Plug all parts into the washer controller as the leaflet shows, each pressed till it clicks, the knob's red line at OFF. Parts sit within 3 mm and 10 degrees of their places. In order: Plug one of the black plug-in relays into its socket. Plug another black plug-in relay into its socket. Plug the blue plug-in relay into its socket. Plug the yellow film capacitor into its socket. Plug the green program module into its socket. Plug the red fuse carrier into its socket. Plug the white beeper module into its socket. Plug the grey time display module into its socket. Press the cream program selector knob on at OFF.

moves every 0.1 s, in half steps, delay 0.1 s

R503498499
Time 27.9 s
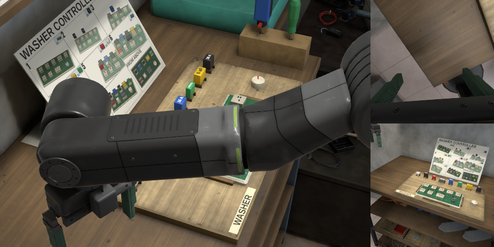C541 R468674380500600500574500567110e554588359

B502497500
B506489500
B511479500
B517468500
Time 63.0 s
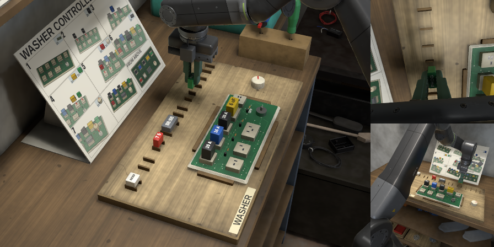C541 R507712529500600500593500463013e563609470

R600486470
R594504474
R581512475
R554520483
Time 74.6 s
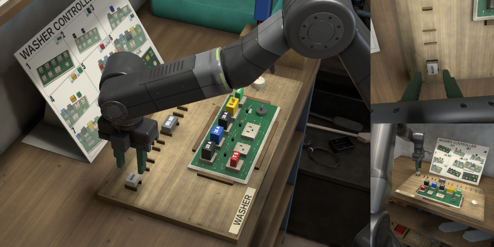C541 R473714454500600500593500463038e550609431

hold
R503522499
R503546499
R503546499
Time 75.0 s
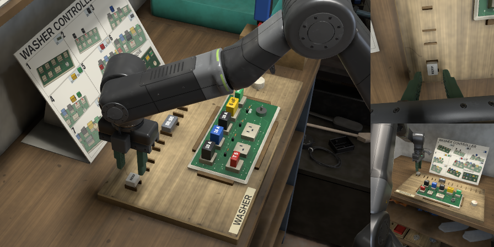C541 R473715454500600500593500463038e550609431

R502528501
R503512499
hold
hold
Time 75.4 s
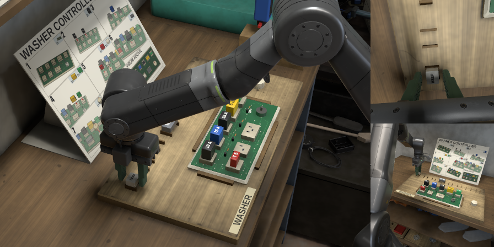C541 R473723454500600500593500463038e547612431

R502498501500500500462
hold
R504498500
hold
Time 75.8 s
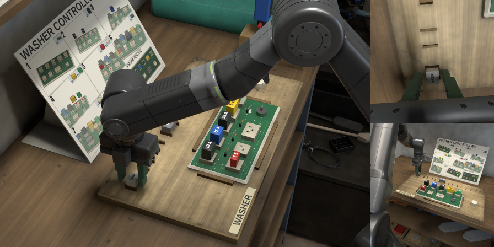C541 R473723454500600500593500463036e547613431

hold
hold
R502494501
R502470501
R506444501
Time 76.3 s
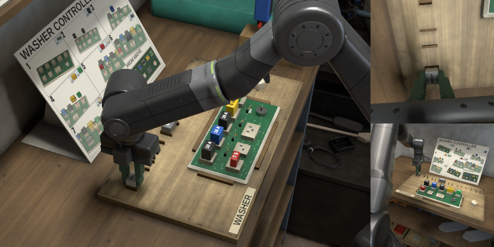C541 R473722454500600500593500463021e548611431

R527430509
R553430519
R580454530
R596482537
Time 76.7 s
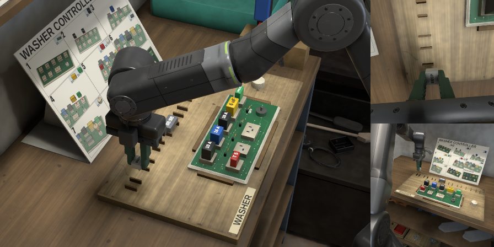C541 R478710456500600500593500463021e555604432

R602496539
R604498540
R604498540
R604498540
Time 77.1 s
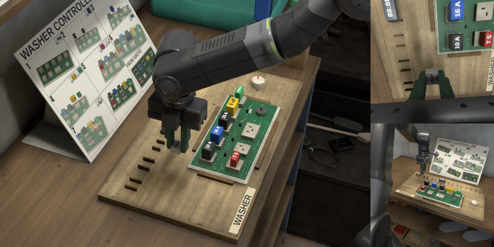C541 R500708464499600500593501463021e569594435

R602498539
R601500538
R593510535
R578522529
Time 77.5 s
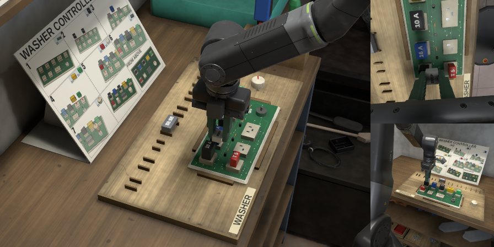C541 R522708473499600500593500463021e582587438

R547530518
R521530508
R508520502
hold
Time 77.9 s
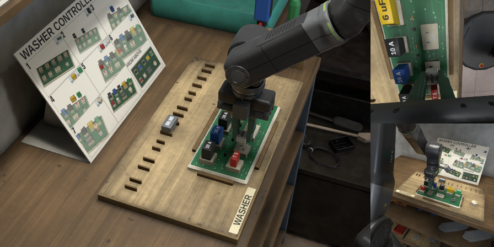C541 R533714477500600500593500463021e583587441

hold
hold
R501506498
R501512498
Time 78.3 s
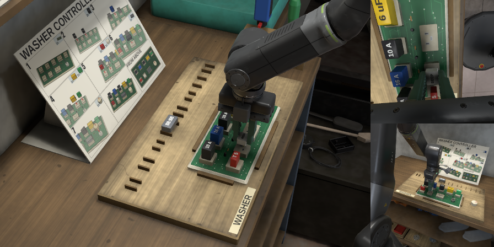C541 R533715477500600500593500463021e583587441

R501514498
R501514498
R503514499
R503514499
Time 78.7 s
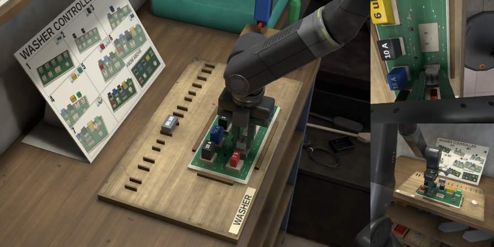C541 R533718477500600500593500463021e581588442

R503520499
R503524499
hold
hold
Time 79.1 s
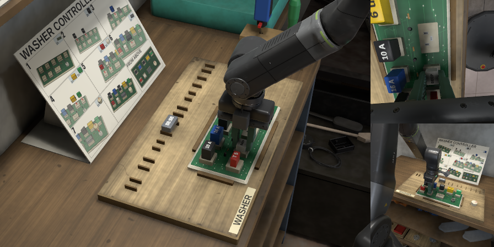C541 R533719477500600500593500463021e580589442

R503508499
R503500499498502499514
R503498499
R503498499500500500500
hold
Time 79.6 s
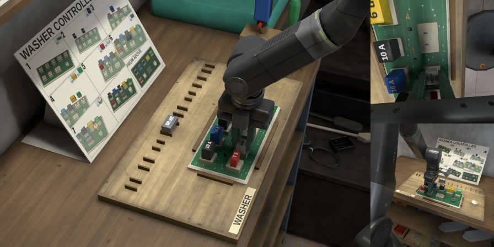C541 R533719477500600500593500462027e580589442

hold
hold
R500494500
R499472502
R490448506
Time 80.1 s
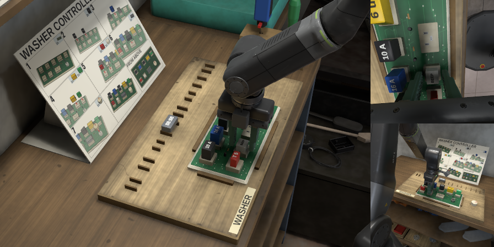C541 R533718477500600500593500463035e580588442

R462444522
R430458541500500500505
R411478550
R404494553
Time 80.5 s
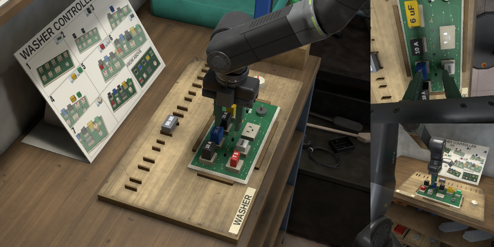C541 R522708483500600500593500463035e581588443

R404500553
R407500553
R414506549
R425516542
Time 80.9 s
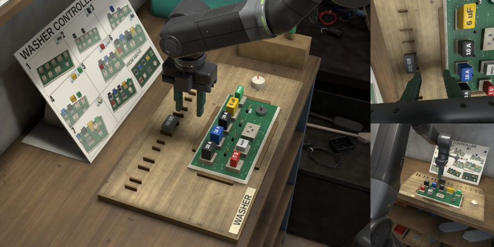C541 R501708495501600500593499463040e567598450

R453524526
R480528511
R496518502
hold
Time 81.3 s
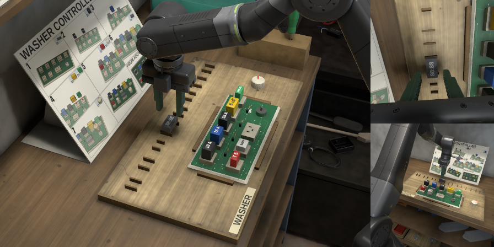C541 R491714500500600500593499463040e557607455

hold
hold
R502524501
R500546500
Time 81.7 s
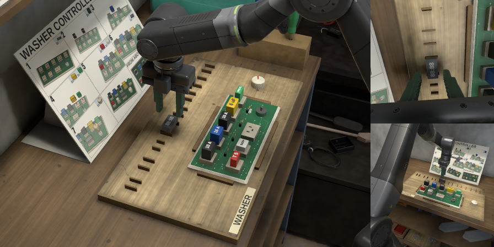C541 R491716500500600500593500463040e557608455

R501546498
R503528499
R503512499
hold
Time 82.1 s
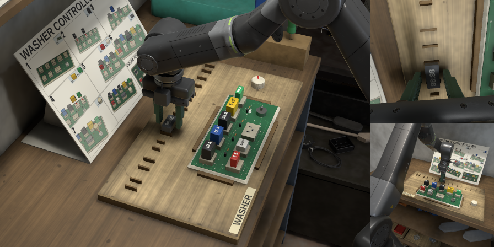C541 R491723500500600500593500463040e554611456

hold
R503498499500500500460
hold
hold
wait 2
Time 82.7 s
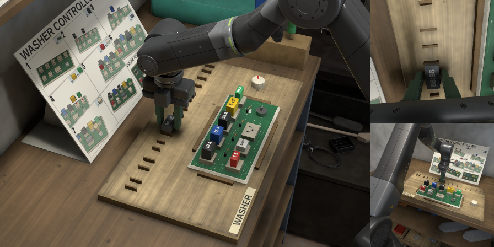C541 R491723500500600500593500463024e554611456

hold
R503494499
R503472499
R507446500
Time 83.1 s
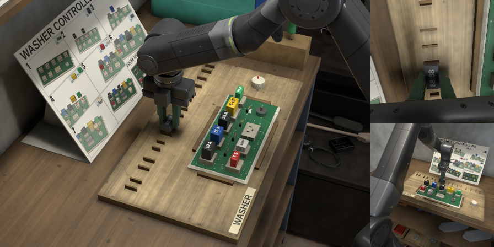C541 R491722500500600500593500463023e554611456

R523428497
R545426494
R573448489
R596476486
